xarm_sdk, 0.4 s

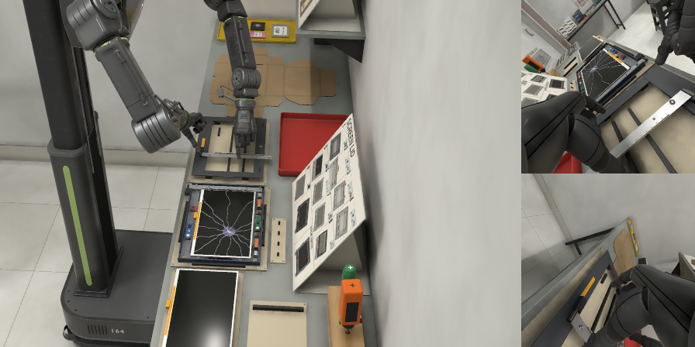R 278 -5 73, 49 5 -87, -4 100 3, 61, tips 13 -11 103, 13 89 104, 5 36 63, -8 34 55, -18 32 50. L 401 -15 60, -1 0 -100, -4 100 0, 61, tips 13 11 103, 13 -89 104, 5 -36 63, -8 -34 56, -18 -33 50. Base. Camera 548 -1684 1340, -4 77 -64, 100 6 2
right.set_servo_cartesian([278.1, -5.0, 72.6, 177.9, 29.5, -178.7])
right.set_gripper_position(640)
right.move_thumb(12.7, -10.6, 103.2)
right.move_index(12.6, 89.0, 103.7)
right.move_middle(5.5, 36.4, 62.6)
right.move_ring(-8.2, 33.9, 55.1)
right.move_little(-17.8, 32.3, 49.6)
left.set_servo_cartesian([401.2, -15.4, 59.9, 179.9, -0.7, -178.0])
left.set_gripper_position(642)
left.move_thumb(12.8, 10.7, 103.0)
left.move_index(12.6, -89.4, 103.6)
left.move_middle(5.5, -36.2, 62.8)
left.move_ring(-8.1, -33.5, 55.5)
left.move_little(-18.0, -33.0, 50.0)
base.move(0.0, 0.0, 0.0)

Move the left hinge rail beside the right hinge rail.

right.set_servo_cartesian([272.3, -91.9, 73.4, 177.9, 29.5, -178.7])
right.set_gripper_position(638)
right.move_thumb(12.7, -10.1, 103.3)
right.move_index(12.6, 88.9, 103.7)
right.move_middle(5.5, 36.5, 61.9)
right.move_ring(-8.3, 34.0, 54.4)
right.move_little(-17.6, 32.4, 49.2)
left.set_servo_cartesian([388.8, 1.8, 69.8, 180.0, 0.1, -178.0])
left.move_thumb(12.2, 10.3, 103.2)
left.move_index(12.7, -89.0, 103.5)
left.move_middle(5.4, -35.5, 63.0)
left.move_ring(-8.1, -33.7, 55.8)
left.move_little(-17.9, -33.0, 49.6)
base.move(0.0, -0.1, 0.0)
